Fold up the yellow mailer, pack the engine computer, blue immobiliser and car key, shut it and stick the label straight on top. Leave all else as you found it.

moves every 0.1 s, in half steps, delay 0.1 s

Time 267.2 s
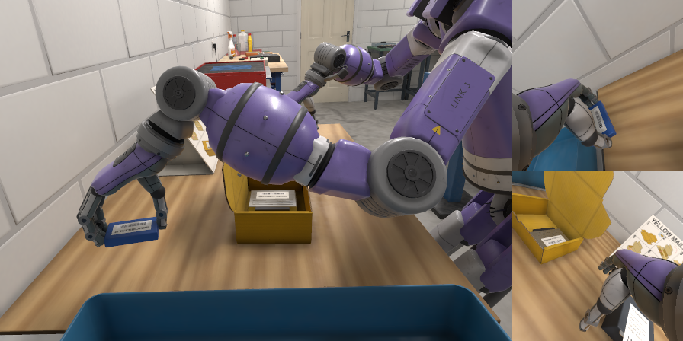C523 R529575491500600500404500471096t515488623i521606624m504606625r488607622e609545544 L453572361498600500598502522069t515496624i521412625m504412625r487412622e545551350

Lt499471497 B495501506
Lt499470497 B482504518
B467507533
B454509544
Lt500468496m501508499 B445510553
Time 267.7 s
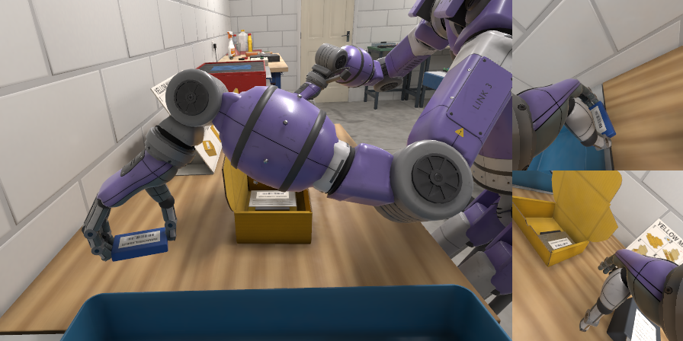C523 R530575486500600500405500468096t515488623i521606624m504606625r488607622e610545540 L458573354499600499597501525069t515496624i521412625m504412625r487412622e555551343

B442511556
Lt501468496i500518499m501509499 B447510552
B456509544
Li499518499 B470506530
Lm500509499 B485503515
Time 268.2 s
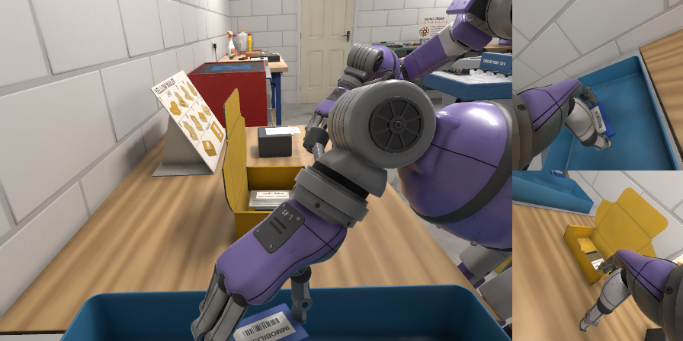C523 R550574453500600500414500449096t515488623i521606624m504606625r488607622e615545524 L505572309498600500590502544069t514496624i522412625m505412625r487411622e597551320

hold
hold
hold
hold
hold
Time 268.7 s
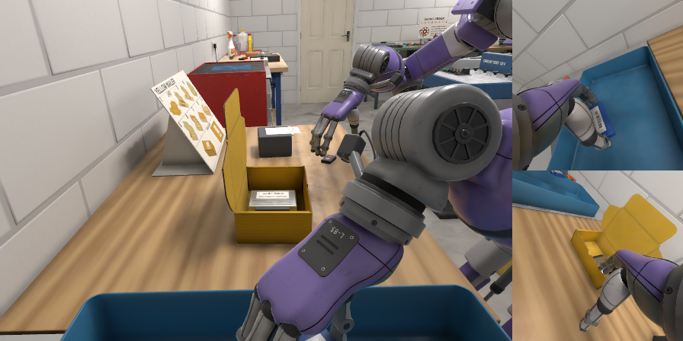C523 R551575450500600500415500447096t515488623i521606624m504606625r488607622e615545522 L510573305499600499589501546069t514496624i521412625m504412625r487411622e603551318

hold
hold
L505500542500506500500
L510500584500512500500
L513500605500516500500t502468496
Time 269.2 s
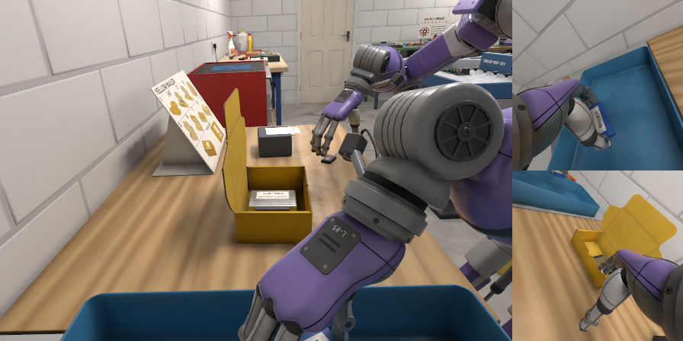C523 R552575450500600500415500447096t515488623i521606624m504606625r488607622e615545522 L511572307498600499589502545069t514496624i521412625m504412625r487411622e603552318

L512500608500516500500
L511500604500514500500
L512500606500514500500
L513500603502516498500
L513500603502516498500t501469497
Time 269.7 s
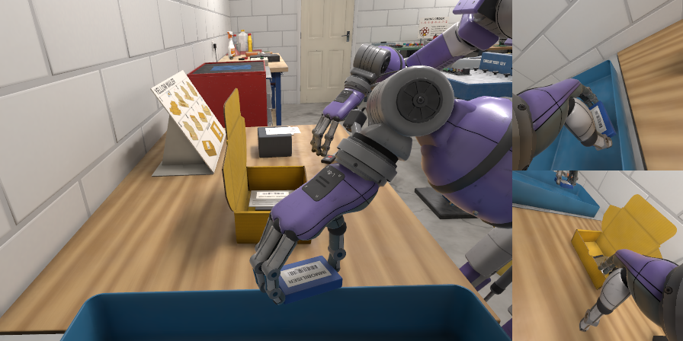C523 R552575450500600500415500447096t515488623i521606624m504606625r488607622e615545522 L514572335498600499594502533069t515496624i521412625m504412625r487412622e604558326

L509500602500516500500
L505502603500514500500
L501506603502514500500
L497508604502516500500
L491512603500516500500t501467496
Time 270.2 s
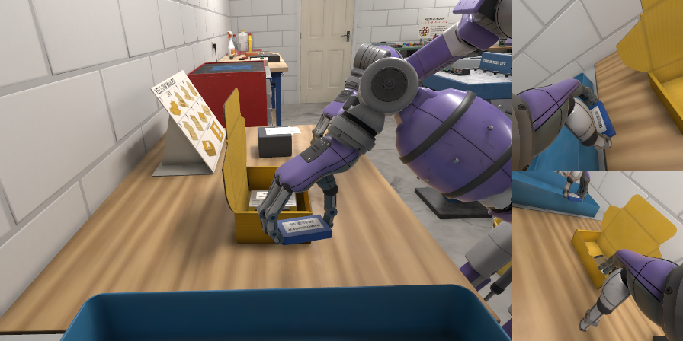C523 R552575450500600500415500447096t515488623i521606624m504606625r488607622e615545522 L517573359498600499598502521069t515496624i521412625m504412625r487412622e599562336

L487514602500516500500
L482514600500516500500
L482516600500514500500
L483516602502514500500
L483514602502516500500e468486542
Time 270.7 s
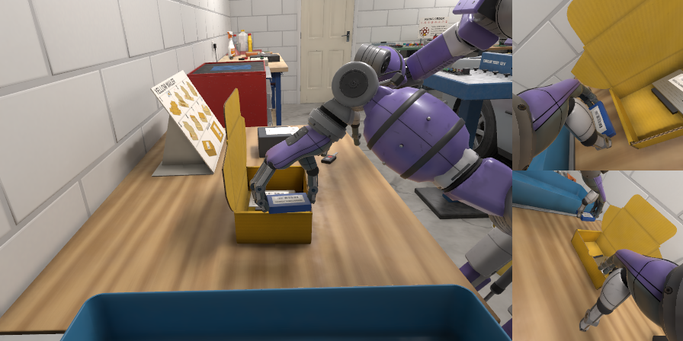C523 R552575450500600500415500447096t515488623i521606624m504606625r488607622e615545522 L513577389499600500600501506069t515496624i521412625m504412625r487412622e593563351

L481514603500516502500e457470523
L483514592500514502500e461468521
L489510559e477480518
L497504521
hold
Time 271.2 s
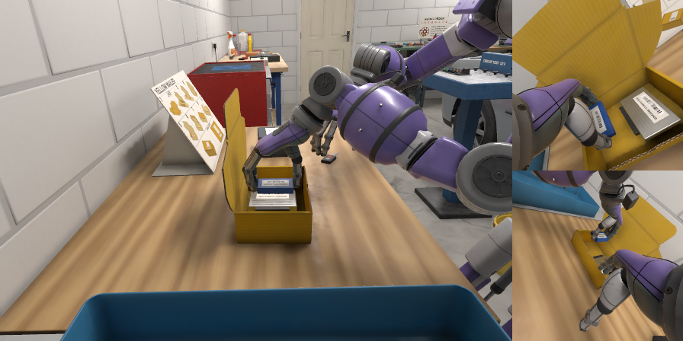C523 R552575450500600500415500447096t515488623i521606624m504606625r488607622e615545522 L509580412498600500600502494069t515496624i521412625m504412625r487412622e584557359

hold
hold
L498534500
L498566500
L500582500
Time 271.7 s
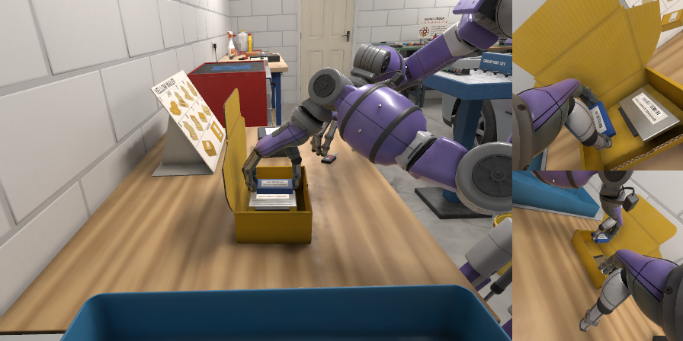C523 R552575450500600500415500447096t515488623i521606624m504606625r488607622e616545522 L509581412498600500600502494069t515496624i521412625m504412625r487412622e585558359

L500578500
L502564500
L500542500
L500526500
L500518500
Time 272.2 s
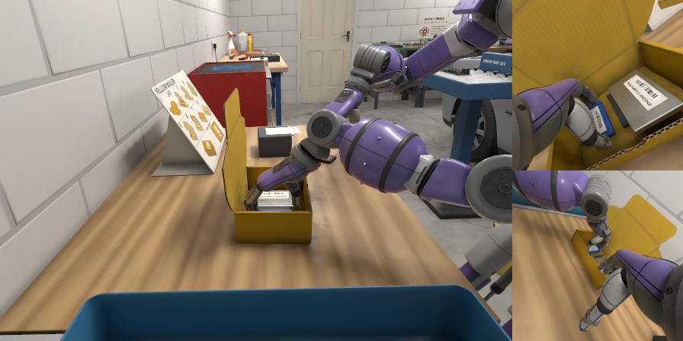C523 R552575450500600500415500447096t515488623i521606624m504606625r488607622e615545522 L509600412498600500600502494069t515496624i521412625m504412625r487412622e590562360

hold
L500504500
hold
hold
L500500500
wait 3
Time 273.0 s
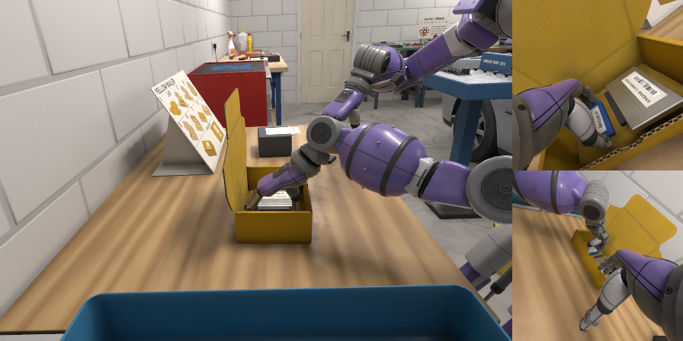C523 R552575450500600500415500447096t515488623i521606624m504606625r488607622e616545522 L509602412499600500600502494069t515496624i521412625m504412625r487412622e590563360

Lt501480499i500511500m500505500r500503500
Lt500497500i500502500m500501500r500501500
Lt500501500i500499500m500499500r500499500
Lt500501500i500499500m500498500r500498500
Lt500501500i500498500m500498500r500497500
Lt500502500i500497500m500497500r500497500
Lt500506500i500493500m500494500r500493500
Lt500504500i500495500m500495500r500495500
